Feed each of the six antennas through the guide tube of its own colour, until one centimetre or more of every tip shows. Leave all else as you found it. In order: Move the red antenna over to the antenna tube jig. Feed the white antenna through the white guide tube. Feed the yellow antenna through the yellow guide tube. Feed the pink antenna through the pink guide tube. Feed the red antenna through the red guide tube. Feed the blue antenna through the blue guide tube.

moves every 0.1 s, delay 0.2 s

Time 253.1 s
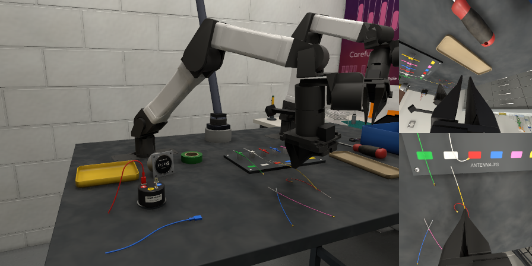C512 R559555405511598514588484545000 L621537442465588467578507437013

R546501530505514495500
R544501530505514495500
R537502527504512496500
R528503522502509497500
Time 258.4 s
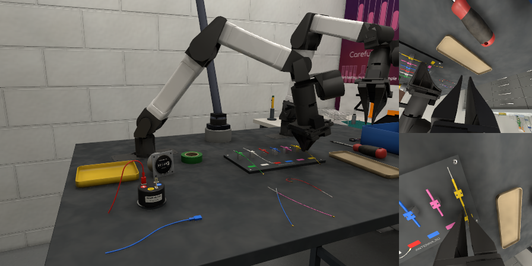C512 R577556443525596508594474522008 L621537442465588467578507437013

R497493490499499500500
R494493483499497501500
R489494473498496503500
R486494465498495503500
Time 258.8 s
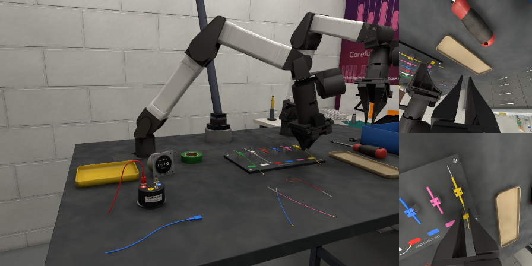C512 R577554441525597508594474522012 L621537442465588467578507437013

R481497457497494504500
R478500451496493505503
R476502448496492505500
R476502447495492505500
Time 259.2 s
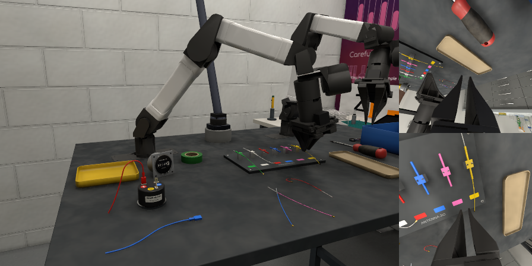C512 R571553427520598506593479530012 L621537442465588467578507437013

R476502447495492505500
R476502446495492505500
R475502447495492504500
R475502447495492504500
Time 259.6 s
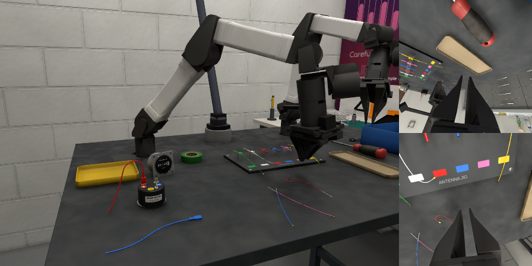C512 R562553407513599501591487540015 L621537442465588467578507437013

R476501448495493504500
R477502450495493504500
R480502456496494503500
R484502464496495502500
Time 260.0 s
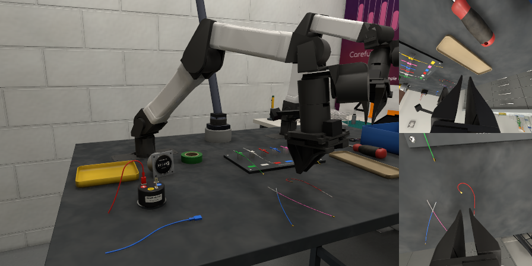C512 R553554387508600496587495549015 L621537442465588467578507437013

R489501472497496501500
R493500481
R497500488498498500500
hold
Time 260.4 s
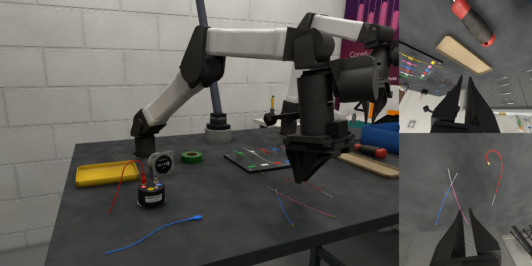C512 R547555375505600493584499555015 L621537442465588467578507437013

hold
hold
R500502500500499500500
R497505503501498501500
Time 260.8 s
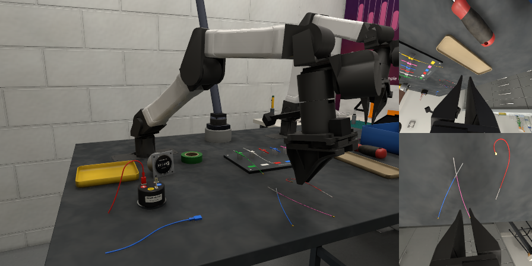C512 R547555374505600493583500555015 L621537442465588467578507437013

R493510506502497503500
R491516509504497504500
R493515507503497503500
R495513505
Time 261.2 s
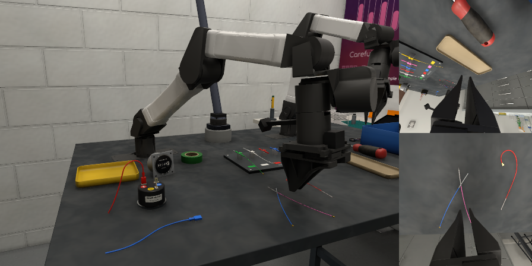C512 R545557375503600494582501558015 L621537442465588467578507437013

R497510503
R497511504502500502485
R497511504
hold
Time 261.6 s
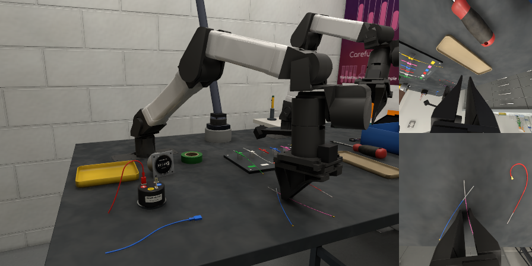C512 R544560376503600494581501559011 L621537442465588467578507437013

hold
hold
hold
hold
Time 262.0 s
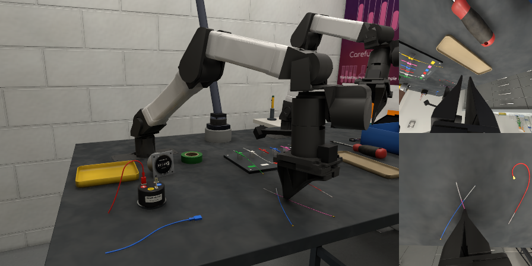C512 R543562377500600496581502559000 L621537442465588467578507437013

R505500500
R506496502500501499500
R508489506500502499500
R509483512500503499500
R514481519501505499500
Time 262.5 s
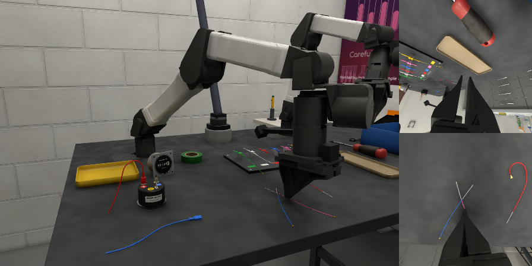C512 R544560377500600496581502558000 L621537442465588467578507437013

R518483526502506498500
R524487532503507497500
R528494537505507497500
R531497540506507496500
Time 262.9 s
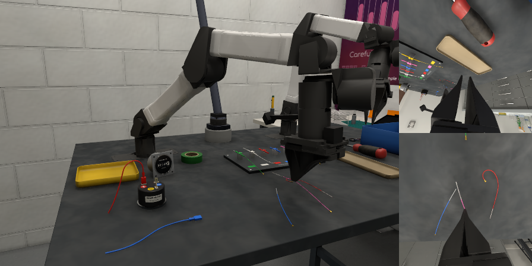C512 R550554386502600498585500552000 L621537442465588467578507437013

R532499541506507495500
R533501542506507496500
R533500541505508496500
R533500541505508495500
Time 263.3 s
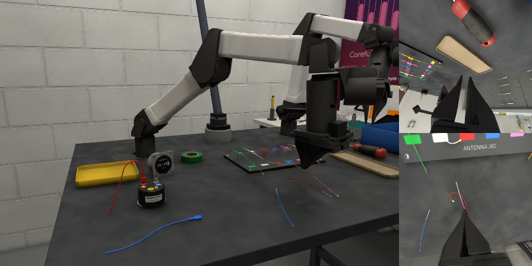C512 R562553401507600505589491544000 L621537442465588467578507437013

R531501540505507495500
R524503536504506497500
R517502529503505498500
R509504522
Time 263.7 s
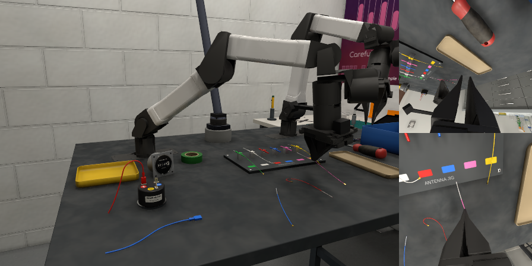C512 R574553415514599510592484535000 L621537442465588467578507437013

R503504516
R500503511500501501500
R499502507
R499500503
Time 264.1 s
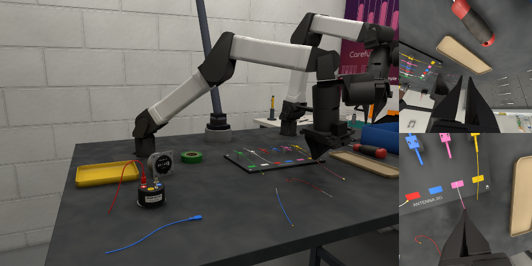C512 R576555422514598511593483532000 L621537442465588467578507437013

R500498501500500500500
hold
hold
R499500500
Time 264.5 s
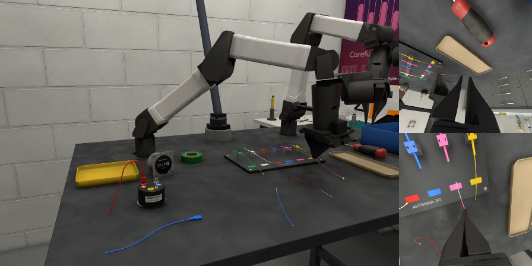C512 R576555423514598511593483532000 L621537442465588467578507437013

hold
hold
hold
hold
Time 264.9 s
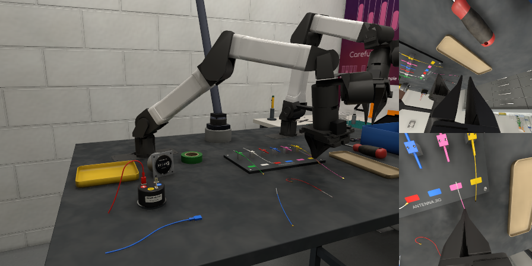C512 R576555423514598511593483532000 L621537442465588467578507437013

hold
hold
hold
hold
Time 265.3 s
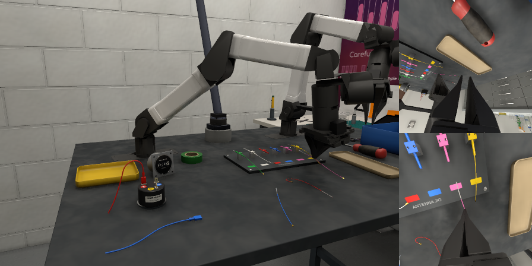C512 R576555423514598511593483532000 L621537442465588467578507437013

hold
hold
hold
hold
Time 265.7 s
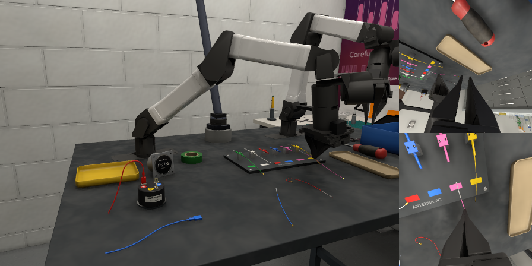C512 R576555423514598511593483532000 L621537442465588467578507437013

hold
hold
hold
R497498505493500498500
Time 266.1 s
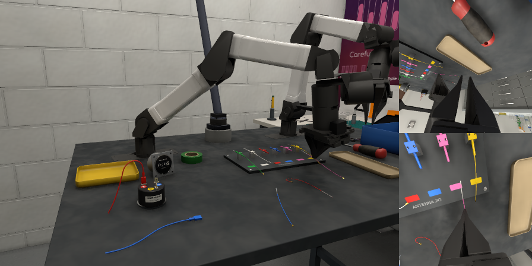C512 R576555423514598511593483532000 L621537442465588467578507437013

R494497511487501496500
R492497515485501495500
R491499514485501496500
R491498514486501497500
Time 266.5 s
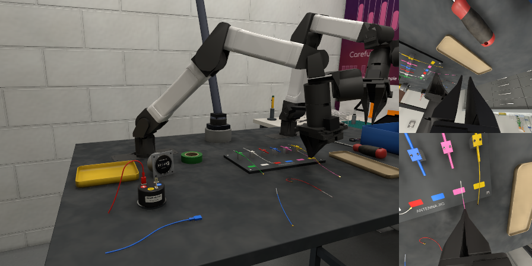C512 R575554426519598498593483534000 L621537442465588467578507437013

R491497513488501497500
R495497509492500498500
R498498504
hold
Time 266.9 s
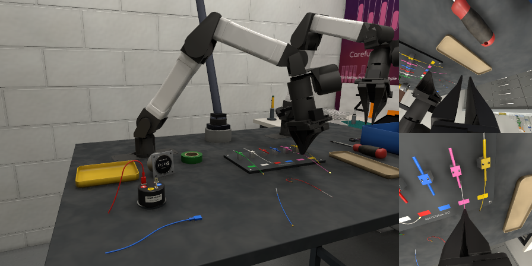C512 R572554431522596483592485536000 L621537442465588467578507437013

R501497499500501499500
hold
hold
hold
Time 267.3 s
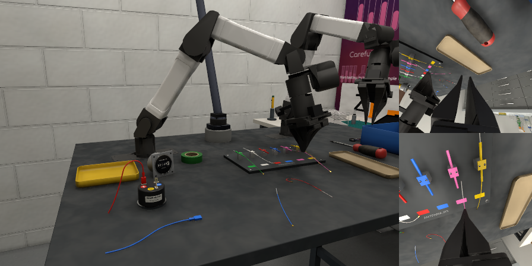C512 R572553431523596483592485536000 L621537442465588467578507437013

hold
hold
hold
hold
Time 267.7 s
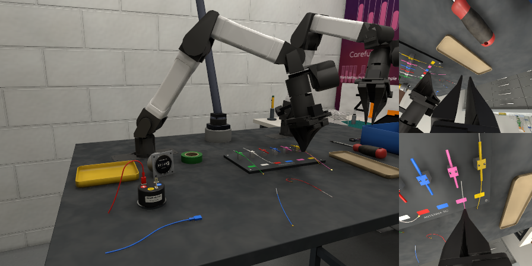C512 R571554431522596483592485536000 L621537442465588467578507437013

hold
hold
hold
R502499498
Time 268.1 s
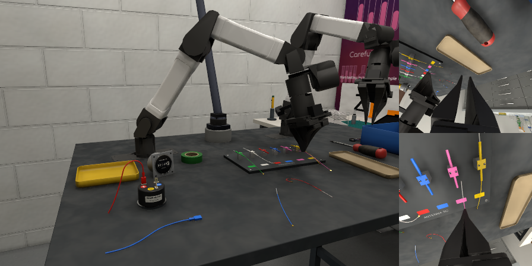C512 R572554431522596483592485536000 L621537442465588467578507437013

R504499491
R506499485
R504500489
R500500498
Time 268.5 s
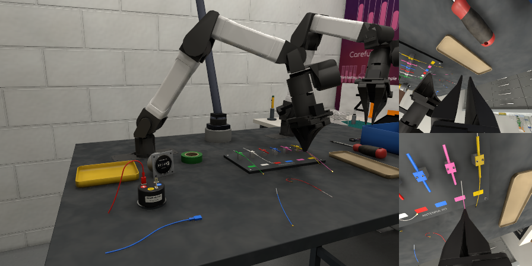C512 R573553428523596482592484535000 L621537442465588467578507437013

R498501502
hold
hold
hold
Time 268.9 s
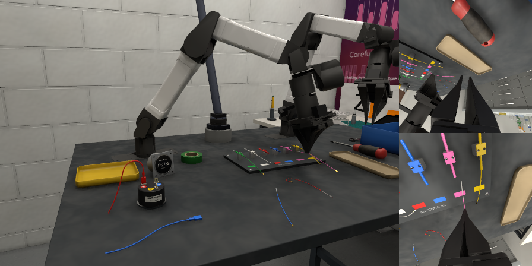C512 R573553428523596482592485535000 L621537442465588467578507437013

hold
hold
hold
hold
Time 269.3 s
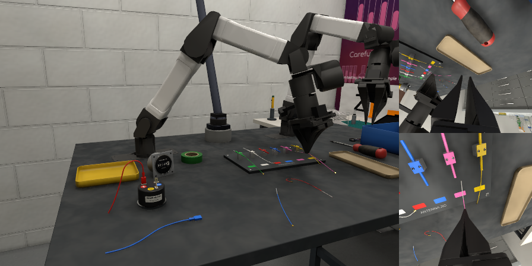C512 R573554428522596482592485535000 L621537442465588467578507437013

hold
hold
hold
hold
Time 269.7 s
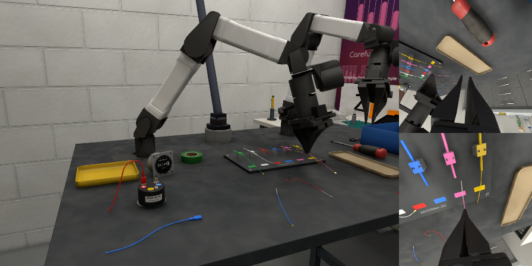C512 R573554428522596482592485535000 L621537442465588467578507437013

hold
hold
R501501499503495501500
R501502498506490502500
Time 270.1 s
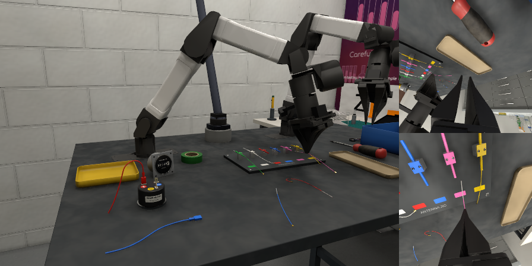C512 R573554428522596482592485535000 L621537442465588467578507437013

R502504499508488502500
R501504499508489502500
R501503500505493502500
hold
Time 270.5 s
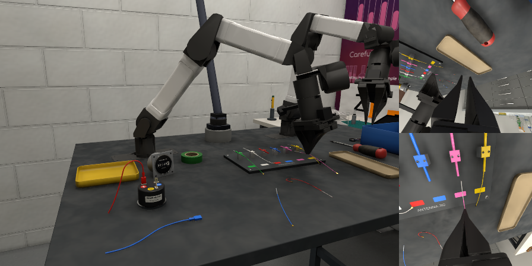C512 R573555427522597493587484546000 L621537442465588467578507437013

hold
hold
hold
hold
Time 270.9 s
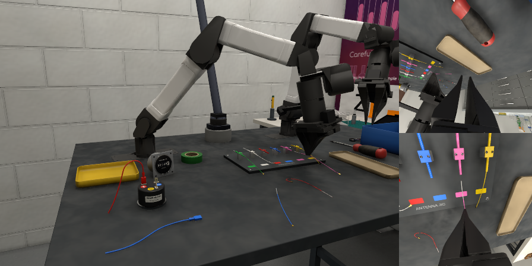C512 R573555427521598495586484548000 L621537442465588467578507437013

R500500503501499500500
R500501506
R499501506500499500500
R499501505
hold
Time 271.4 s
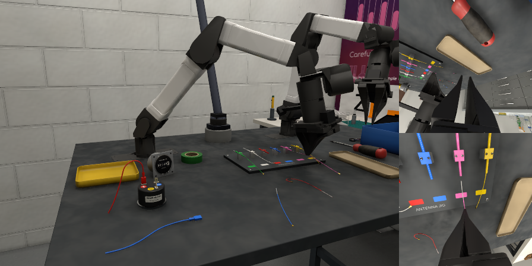C512 R573555428521598496586484548000 L621537442465588467578507437013

hold
hold
hold
R501498498
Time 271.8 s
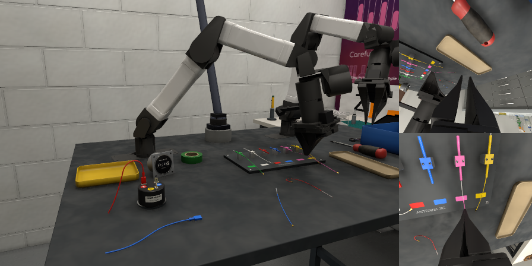C512 R573555429521598496586484549000 L621537442465588467578507437013

R502498496
R501498499
R499500501
R498500501
hold
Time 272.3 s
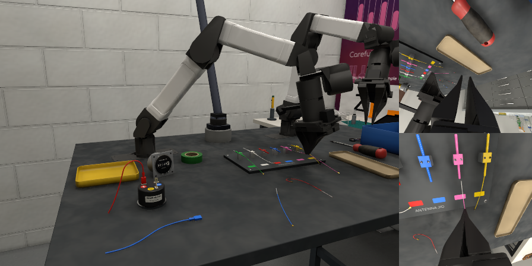C512 R573555429521598496586483549000 L621537442465588467578507437013

hold
hold
R500500503
R499500505
hold
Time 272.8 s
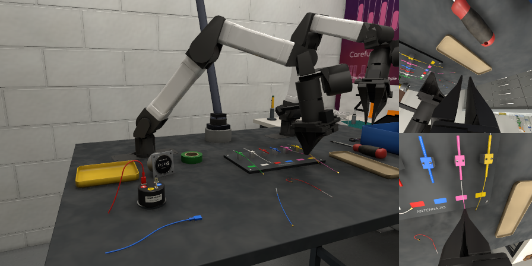C512 R573555429521598496586484549000 L621537442465588467578507437013

hold
hold
R500499504500500500500
R498500507
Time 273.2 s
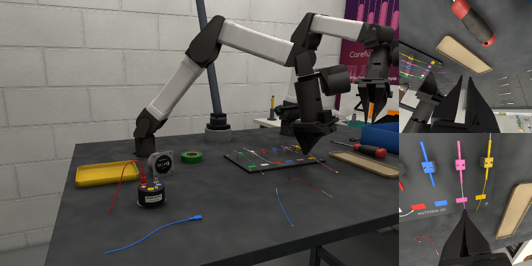C512 R573555430521598496586484549000 L621537442465588467578507437013

R496501511501501500500
R493501514501502500500
R492501516501505500500
R492501517501507500500
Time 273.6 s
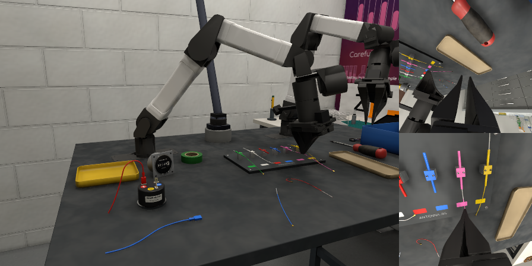C512 R571555434521598497586483548000 L621537442465588467578507437013

R494501514501507500500
R495500510500506501500
R497500506
R499500503500502500500
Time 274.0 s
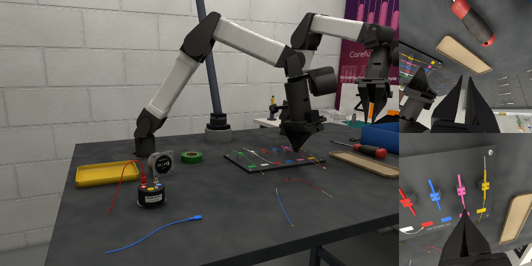C512 R568556439520598496590483541000 L621537442465588467578507437013

hold
hold
hold
hold
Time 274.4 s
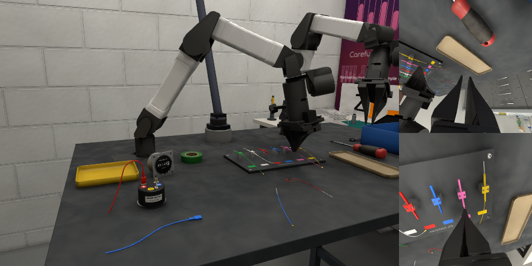C512 R568556440519598496591484539000 L621537442465588467578507437013

hold
hold
hold
hold
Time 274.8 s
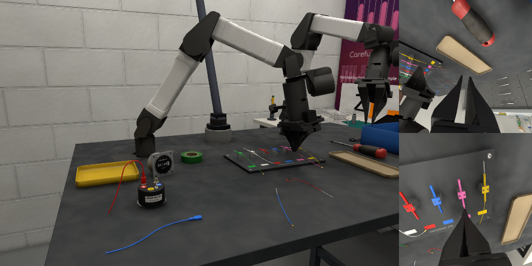C512 R568556440519598496591484539000 L621537442465588467578507437013

hold
R501499500500500500510
R501499500500500500508
hold
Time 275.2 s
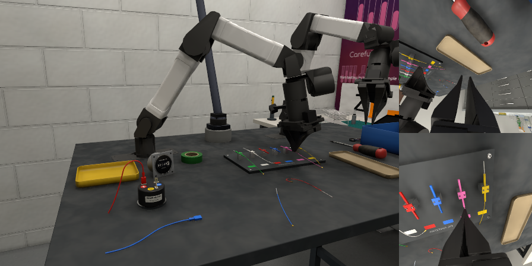C512 R568556440519598496590484539010 L621537442465588467578507437013

hold
hold
hold
R500498499500500500508
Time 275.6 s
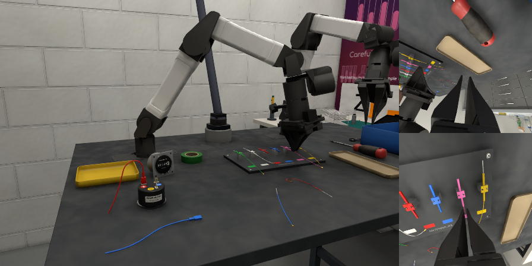C512 R568555440519598496590484539006 L621537442465588467578507437013

R501495497
R502494494500500503500
R503494490500500505500
R503496488500501506500
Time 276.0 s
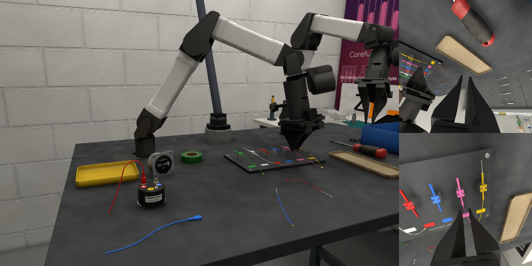C512 R569554439519598496591484539014 L621537442465588467578507437013

R503497490500500506500
R502499493500500504500
hold
hold
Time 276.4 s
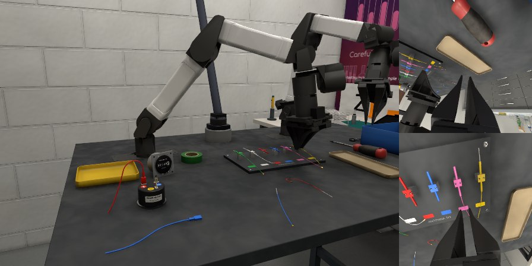C512 R570553435512599496592491539014 L621537442465588467578507437013

hold
R500503498498497501500
R501505498497495502500
R502508497496493503500
R503509497496493503500
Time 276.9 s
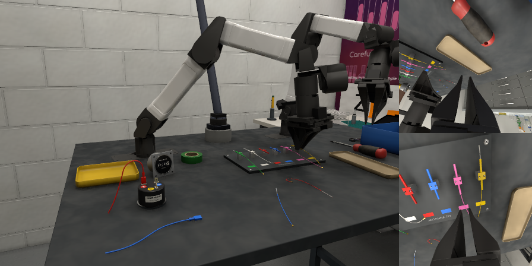C512 R570553435511599495591492541014 L621537442465588467578507437013

R502510498497495502500
R501509499498497501500
R500507500
R500506500
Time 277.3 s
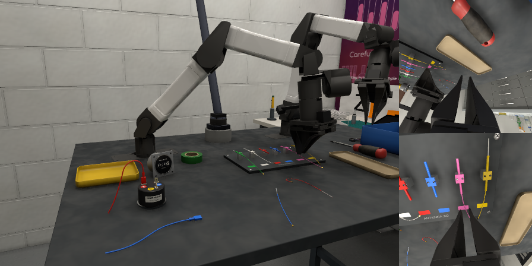C512 R571556434508599492588496547014 L621537442465588467578507437013

hold
hold
hold
R500501499500500500486
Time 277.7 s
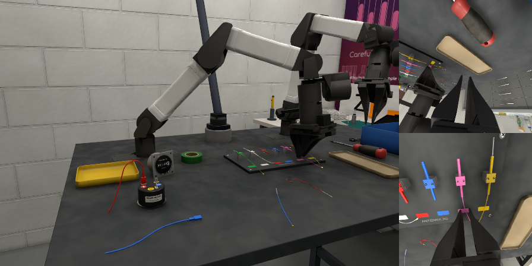C512 R571558434508599491588497548014 L621537442465588467578507437013

hold
hold
hold
hold
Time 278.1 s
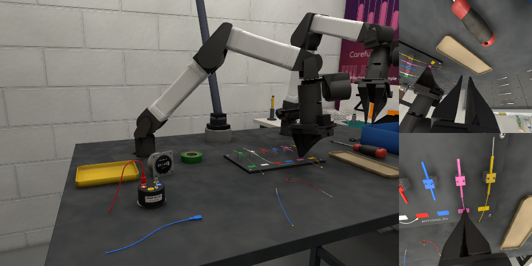C512 R571558434509599492588496548000 L621537442465588467578507437013

hold
hold
hold
R499500502500500501500
